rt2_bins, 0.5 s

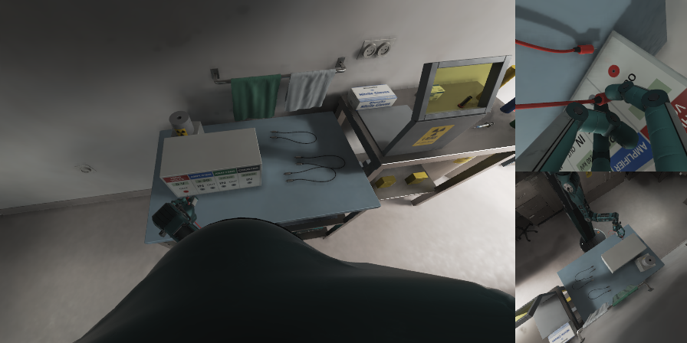R 454 201 92, 76 1 -65, 65 1 76, 21, tips 0 30 105, 13 7 150, -11 6 149. Base. Camera 95 -15 843, 50 -11 -86, -22 -98 0

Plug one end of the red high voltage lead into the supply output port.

0 135 141 128 128 127 123 244 128 128 128 128 128 128 128 128 128 128 128 128
